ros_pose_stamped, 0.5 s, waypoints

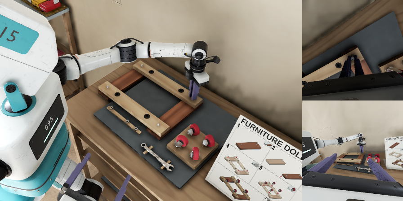R 353 -68 255, 15 99 -7, 94 -16 -29, 128. L 566 487 70, 0 0 -100, 59 -80 0, 12. Base. Camera 585 -518 1076, -15 67 -73, 98 22 1
right_pose: {position: {x: 0.3530, y: -0.0681, z: 0.2546}, orientation: {x: -0.619, y: -0.389, z: -0.445, w: 0.517}}
right_gripper: {position: 0.1280}
left_pose: {position: {x: 0.5657, y: 0.4870, z: 0.0704}, orientation: {x: 0.950, y: 0.313, z: 0.002, w: 0.001}}
left_gripper: {position: 0.0121}
base: {forward: 0.0000, left: 0.0000, turn_left: 0.000}

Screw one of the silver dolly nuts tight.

right_pose: {position: {x: 0.3527, y: -0.0682, z: 0.2547}, orientation: {x: -0.619, y: -0.389, z: -0.445, w: 0.517}}
left_pose: {position: {x: 0.5645, y: 0.4869, z: 0.0703}, orientation: {x: 0.977, y: -0.215, z: -0.002, w: -0.002}}
left_gripper: {position: 0.0085}
base: {forward: -0.0001, left: 0.0000, turn_left: 0.000}
